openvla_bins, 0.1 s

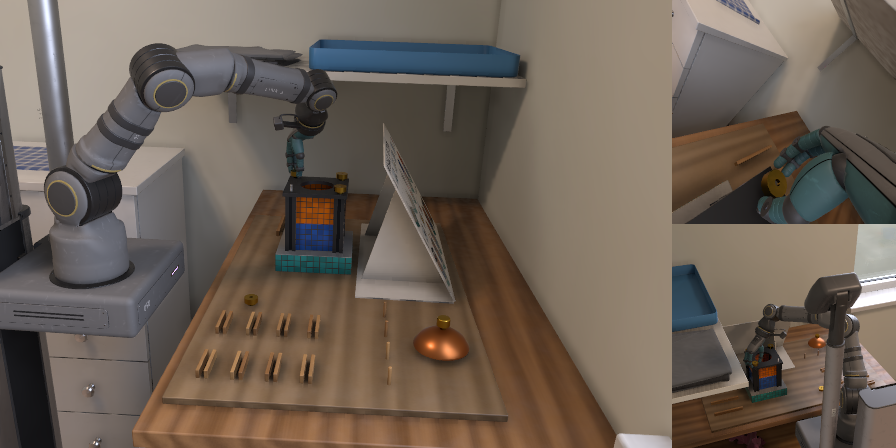R -87 -118 1338, -3 94 34, -31 -33 89, 32, tips 13 17 104, 20 62 105, 6 62 105. Base. Camera 1344, 3 -94 -34

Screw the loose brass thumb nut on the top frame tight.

128 128 128 129 95 116 97 129 130 129 128 126 128 128 126 128 128 128 128
